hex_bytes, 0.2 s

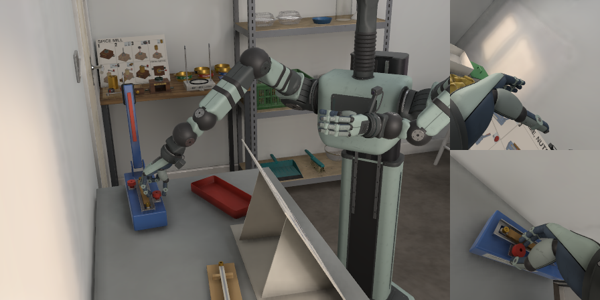R -228 671 1354, 1 100 0, -100 1 9, 32, tips 13 17 105, 20 61 105, 5 61 106, -8 34 55. L 225 399 1191, -97 -17 19, 17 10 98, 81, tips 13 10 103, 18 -89 104, 3 -89 105, -11 -90 102. Base. Camera 755, -1 37 93, 100 4 0

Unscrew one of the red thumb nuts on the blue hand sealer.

8008008008008017F5AB38028328007F47E98018007D9806800800800800800800800800800000800800800800800800800800800800800800800800800
